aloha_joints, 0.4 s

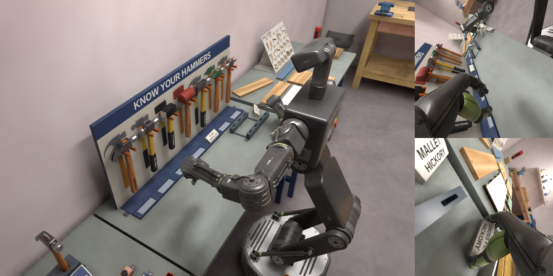R joints 1 5 26 106 -40 -101 39, 271 -483 20, -39 -6 -92, 12 -99 1, 96, tips 15 -7 125, 21 106 124, 4 103 125, -13 99 121, -28 99 105. L joints 48 98 -62 113 128 -52 -99, 357 372 200, 34 0 -94, 0 100 0, 29, tips 15 -25 124, 24 -69 125, 6 -69 125, -9 -40 66, -21 -39 59. Torso joints 444. Base. Camera -203 1145 1186, 43 -66 -62, -85 -53 -2
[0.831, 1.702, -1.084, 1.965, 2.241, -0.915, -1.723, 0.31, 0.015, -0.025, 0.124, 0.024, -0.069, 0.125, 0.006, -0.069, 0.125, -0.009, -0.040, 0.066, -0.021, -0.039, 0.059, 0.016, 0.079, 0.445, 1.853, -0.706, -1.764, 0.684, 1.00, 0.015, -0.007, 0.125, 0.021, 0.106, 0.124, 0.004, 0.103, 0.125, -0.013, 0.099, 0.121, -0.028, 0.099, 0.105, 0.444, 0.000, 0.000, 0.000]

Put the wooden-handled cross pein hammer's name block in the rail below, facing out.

[0.831, 1.702, -1.084, 1.965, 2.242, -0.916, -1.724, 0.31, 0.015, -0.024, 0.124, 0.024, -0.069, 0.125, 0.006, -0.070, 0.125, -0.009, -0.040, 0.066, -0.021, -0.039, 0.059, 0.019, 0.080, 0.445, 1.866, -0.708, -1.777, 0.674, 0.85, 0.016, 0.020, 0.127, 0.020, 0.087, 0.129, 0.004, 0.090, 0.126, -0.013, 0.098, 0.121, -0.028, 0.098, 0.106, 0.444, 0.000, 0.000, 0.000]
